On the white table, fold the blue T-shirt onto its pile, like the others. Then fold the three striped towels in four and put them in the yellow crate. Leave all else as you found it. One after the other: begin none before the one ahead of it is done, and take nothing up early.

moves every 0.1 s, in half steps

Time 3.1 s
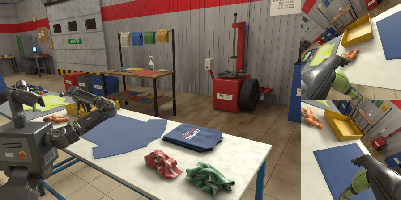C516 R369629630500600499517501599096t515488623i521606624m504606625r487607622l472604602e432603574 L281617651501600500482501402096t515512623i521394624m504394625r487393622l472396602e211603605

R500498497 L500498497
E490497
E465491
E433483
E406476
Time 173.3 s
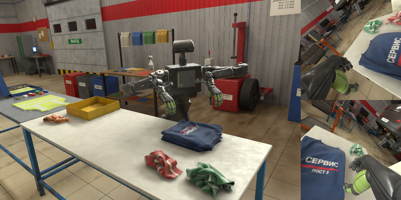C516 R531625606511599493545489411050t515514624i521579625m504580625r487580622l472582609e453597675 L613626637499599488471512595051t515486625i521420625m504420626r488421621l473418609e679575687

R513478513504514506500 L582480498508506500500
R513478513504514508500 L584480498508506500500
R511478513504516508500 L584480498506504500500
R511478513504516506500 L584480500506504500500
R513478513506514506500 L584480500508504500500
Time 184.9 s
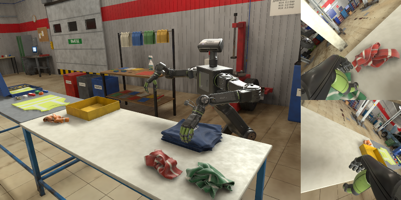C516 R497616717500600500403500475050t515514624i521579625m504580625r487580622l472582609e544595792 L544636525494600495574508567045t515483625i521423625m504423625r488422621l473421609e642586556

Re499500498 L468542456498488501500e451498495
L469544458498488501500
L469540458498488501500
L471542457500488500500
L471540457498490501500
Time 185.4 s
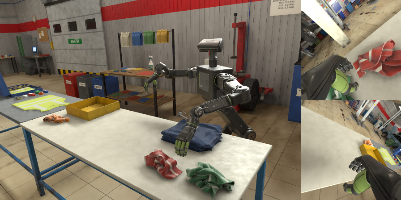C516 R497616717500600500403500475050t515514624i521579625m504580625r487580622l472582609e544595792 L535649512494600494566508574045t515483625i521423625m504423625r488422621l473421609e628587555

L472538458497490500500
L484522475
hold
L503496503
hold
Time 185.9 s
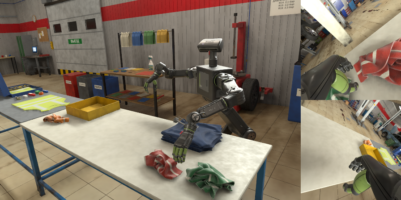C516 R497616717500600500403500475050t515514624i521579625m504580625r487580622l472582609e544595792 L532653507495600493564509577045t515483625i521423625m504423625r488422621l473421609e620589556

hold
hold
hold
L498496504
hold
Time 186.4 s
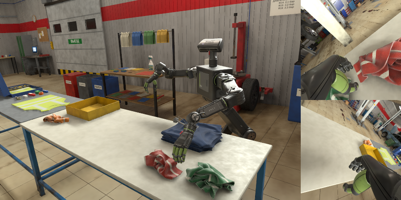C516 R497616717500600500403500475050t515514624i521579625m504580625r487580622l472582609e544595792 L532654507495600493564509577045t515483625i521423625m504423625r488422621l473421609e620589556

hold
hold
L500516497
L498534491500498500500
L495542491502498499500
L495542491e468512506
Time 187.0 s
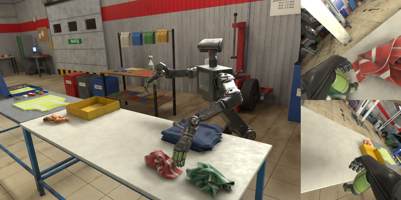C516 R497616717500600500403500475050t515514624i521579625m504580625r487580622l472582609e544595792 L531660506495600494563508577045t515483625i521423625m504423625r488422621l473421609e617592557

L495542491
L497534490501500502500
L500520494
L500504500
hold
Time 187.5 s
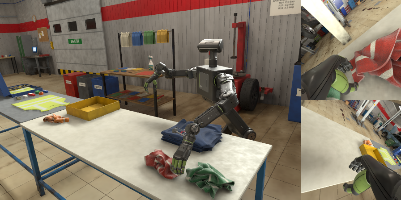C516 R497616717500600500403500475050t515514624i521579625m504580625r487580622l472582609e544595792 L530668504495600495563507577045t515483625i521423625m504423625r488422621l473421609e612595558

hold
hold
L501506502
L501514502
L501516502
L501514502
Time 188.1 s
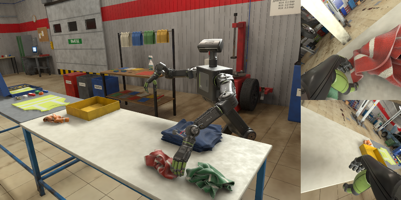C516 R497616717500600500403500475050t515514624i521579625m504580625r487580622l472582609e544595792 L530671503495600495563507577045t515483625i521423625m504423625r488422621l473421609e610596559

L503508503
L503508503
hold
hold
L500508500t501496500i500504500m500505500r500505500l500504500
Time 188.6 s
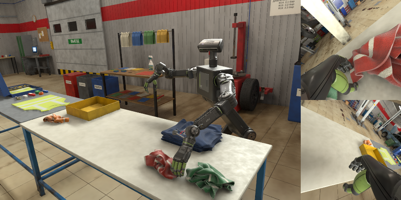C516 R497616717500600500403500475050t515514624i521579625m504580625r487580622l472582609e544595792 L530671504495600495563507577044t514482624i521423625m504423625r488422621l473421609e610597559

L499508498
L500508497t501495500i500504500m500505500r500505500l500504500
L499508496i500504500m500505500r500505500l500505500
L499508496t501495500i500504500m500505500r500505500
L499508496i500504500m500505500r500505500l500505500
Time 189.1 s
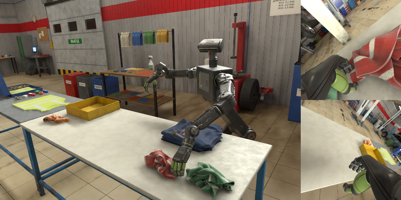C516 R497616717500600500403500475050t515514624i521579625m504580625r487580622l472582609e544595792 L529671503495600495563507577037t514482625i521429625m504431625r488431621l473428609e608597560

L499508496t501499500i500504500m500505500r500505500l500505500
L499508496i500504500m500505500r500505500l500505500
L499508496i500504500m500505500r500505500l500505500
L499508496i500504500m500505500r500505500l500505500
L499508496i500504500m500505500r500505500l500505500
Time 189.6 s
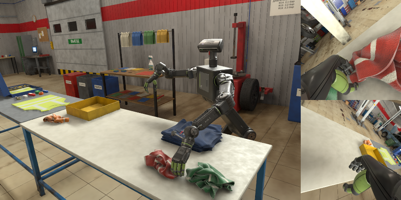C516 R497616717500600500403500475050t515514624i521579625m504580625r487580622l472582609e544595792 L528671502495600495563507577031t515483625i521435625m504439625r488439622l472436609e607598560

L499508496t500498500i500504500m500505500r500505500l500505500
L499508496i500504500m500505500r500505500l500505500
L499508496i500504500m500505500r500505500l500506500
L499508496i500504500m500505500r500505500l500506500
L500508497i500504501m500505500r500505500l500506500
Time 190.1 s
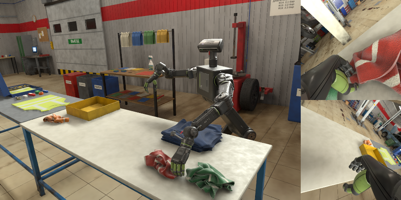C516 R497616717500600500403500475050t515514624i521579625m504580625r487580622l472582609e544595792 L527671501495600495563507577025t515484625i521442625m504446625r488447622l472445609e605599561

Li500504501m500505500r500505500l500506500
Li500505500m500505500r500505500
Li500507499m500504500l501503500
L504508502i500506499
Lt500492500i500503500
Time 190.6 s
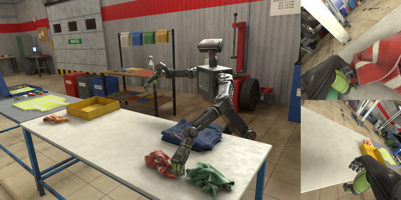C516 R497616717500600500403500475050t515514624i521579625m504580625r487580622l472582609e544595792 L527671500494600495563508577016t515483625i521450625m504453625r488453622l472451610e604599561

Lt501477496i499508497m500504498
Lt503463490i499514494m501508496
Lt504460484i498518491m501509495
Lt505464485
Li500519491
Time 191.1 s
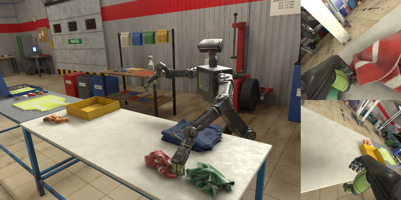C516 R497616717500600500403500475050t515514624i521579625m504580625r487580622l472582609e544595792 L527671500495600495563507577001t515470624i520453624m504455625r488453622l473451610e604599561

Lt505464484
Lt504463484
hold
L501496504
L500476506498500501500
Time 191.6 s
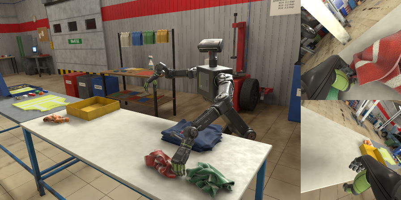C516 R497616717500600500403500475050t515514624i521579625m504580625r487580622l472582609e544595792 L527671500495600495563507577001t515469624i521453625m504454625r488453622l473451610e605599561

L498456507495500504500t504464484
L502444509494500505500
L501444510495500504500
L499446508495500504500e515474493
L495442512494502505500
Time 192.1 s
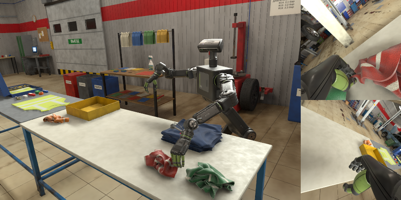C516 R497616717500600500403500475050t515514624i521579625m504580625r487580622l472582609e544595792 L526658502491599490563513577001t515469624i522452625m504454625r488453622l473451610e611592558

L492434518491504508500
L488428523489506509500
L488424523491508511500
L487424524489508512500
L487426524488508510500
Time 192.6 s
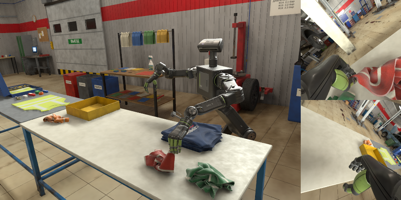C516 R497616717500600500403500475050t515514624i521579625m504580625r487580622l472582609e544595792 L522639506482597482565526571001t516468624i522452625m504454625r488453622l473451610e620587556

L487426524488508510500
L487426524491506511500
L487426524491508511500
L487426524488508510500e508482501
L487428524489506512500
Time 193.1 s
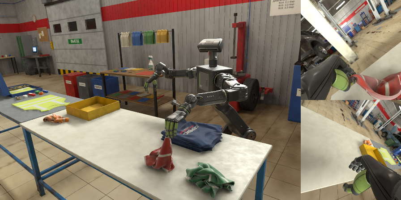C516 R497616717500600500403500475050t515514624i521579625m504580625r487580622l472582609e544595792 L518619512471592473567540563001t516468624i522451625m504454626r488453622l473451610e624583556

L485430531489506512500
L480430535489508512500
L480430535492508512500
L481432537492506512500
L481430537490506513500
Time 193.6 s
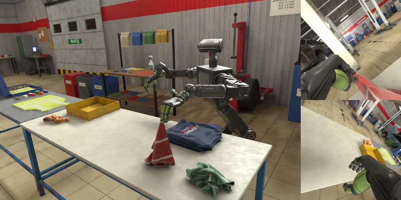C516 R497616717500600500403500475050t515514624i521579625m504580625r487580622l472582609e544595792 L512601520459585467565552555000t516467624i522451625m503453626r488453622l473451610e625581556

L481430537489506512500
L480430535491506511500
L480430535492506512500
L482432534490506513500
L481432537489506512500e487484503
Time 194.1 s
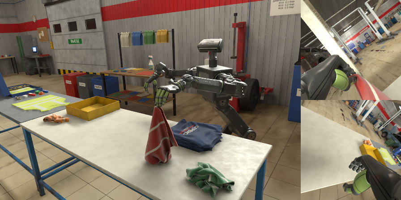C516 R497616717500600500403500475050t515514624i521579625m504580625r487580622l472582609e544595792 L506582529448577462561564546000t516467624i522450626m503453626r488453622l473451610e622578556

L481430537489506512500e483480504
L485442529492506512500e483484504
L493472516
L501490504
hold
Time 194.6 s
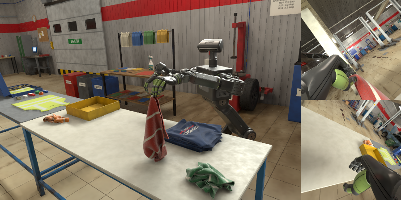C516 R497616717500600500403500475050t515514624i521579625m504580625r487580622l472582609e544595792 L503571535441571460558571540000t516466624i522450626m503453626r488453622l473451610e619575557

hold
hold
hold
hold
L504498502
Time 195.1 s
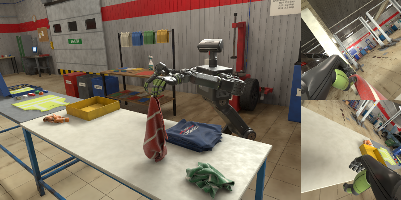C516 R497616717500600500403500475050t515514624i521579625m504580625r487580622l472582609e544595792 L503571535441571460558571540000t516466624i522450626m503453626r488453622l473451610e620575557

hold
hold
hold
hold
L488472520497502503500
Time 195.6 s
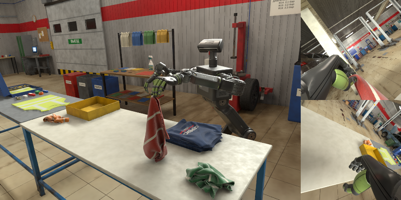C516 R497616717500600500403500475050t515514624i521579625m504580625r487580622l472582609e544595792 L503571535441571460558571541000t516466624i522450626m503453626r488453622l473451610e620575557

L474448538494504508500
L468440546493506511500
L468442546493506511500
L469440547493506511500
L471440546493506511500
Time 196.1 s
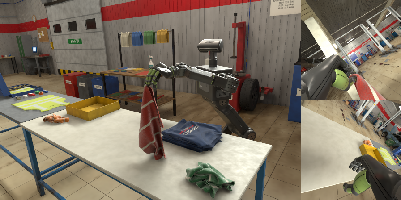C516 R497616717500600500403500475050t515514624i521579625m504580625r487580622l472582609e544595792 L494556546434563460553578534000t516466623i522450626m503453626r488453622l473451610e611571559

L471442543493506511500
L471442543493506511500e467472517
L470442544493506511500e464470520
L471440546493508511500
L470442544495508510500
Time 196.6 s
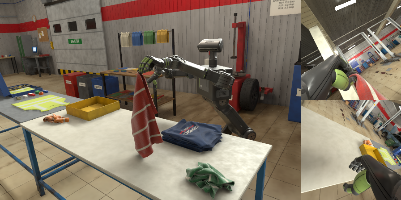C516 R497616717500600500403500475050t515514624i521579625m504580625r487580622l472582609e544595792 L485541558426554461548584526000t516466623i522449626m503453626r488453622l473451610e602565564

L471444543495506510500
L473458552497506508500
L478474561497506505500
L479482562498504504500
L479482562498504504500e468486524
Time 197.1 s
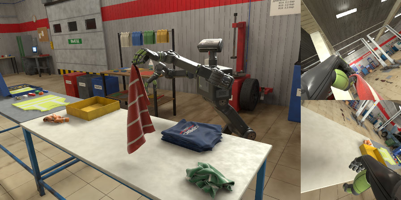C516 R497616717500600500403500475050t515514624i521579625m504580625r487580622l472582609e544595792 L477531572421549463544587521000t517466623i522449626m503453626r488453622l473451610e592561570

L478482564498506504500e470484526
L479482562498506504500e472486526
L481482561498504504500
L481480561498504504500
L479482562498506504500
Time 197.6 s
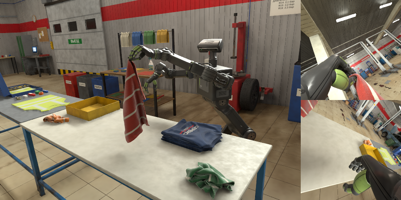C516 R497616717500600500403500475050t515514624i521579625m504580625r487580622l472582609e544595792 L471526589417545466542589518000t517466623i522449626m503453626r488453622l473451610e584557578

L479484562500506503500
L478482561500506503500
L479480562498506504500e470484539
L481482561498504504500e474480541
L483480557498504504500e473488539
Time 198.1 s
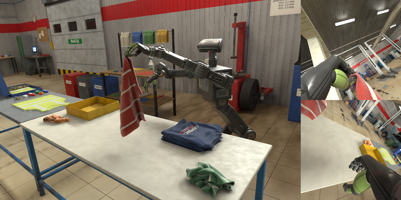C516 R497616717500600500403500475050t515514624i521579625m504580625r487580622l472582609e544595792 L464522607415543470540590515000t517466623i522449626m503453626r488453622l473451610e576554588

L490488535
hold
hold
hold
hold
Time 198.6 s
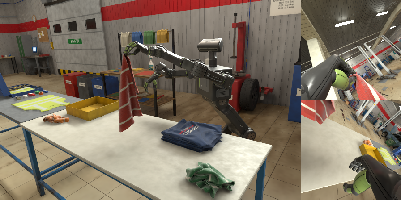C516 R497616717500600500403500475050t515514624i521579625m504580625r487580622l472582609e544595792 L462521611414542471540591514000t517466623i522449626m503453626r488453622l473451610e574553591

hold
hold
hold
L505498496
hold
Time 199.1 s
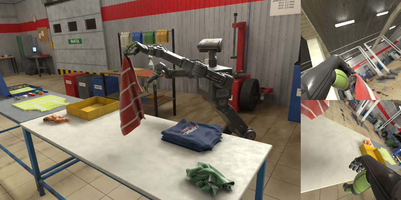C516 R497616717500600500403500475050t515514624i521579625m504580625r487580622l472582609e544595792 L462521611414542471540591514000t517466623i522449626m503453626r488453622l473451610e574553590

hold
hold
hold
E495495
E476476
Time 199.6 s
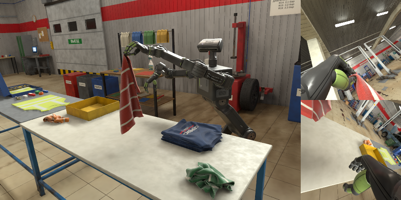C516 R497616717500600500403500475050t515514624i521579625m504580625r487580622l472582609e544595792 L462521611414542471540591514000t517466623i522449626m503453626r488453622l473451610e574553590

E449449
E428429
E428428
E449449
hold
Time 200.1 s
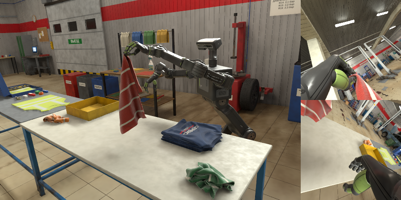C516 R497616717500600500403500475050t515514624i521579625m504580625r487580622l472582609e544595792 L462521611414542471540591514000t517466623i522449626m503453626r488453622l473451610e574553590

hold
hold
hold
hold
hold
